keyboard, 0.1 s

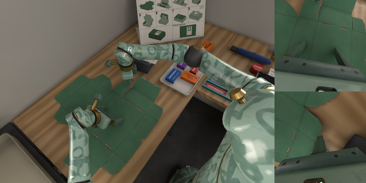R -61 693 537, 1 100 2, -13 -2 99, 0. L -137 706 362, 39 77 51, 79 0 -61, 96. Base. Camera 724, -2 82 57, 100 2 0

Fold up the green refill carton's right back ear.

R> a3 r8 s5
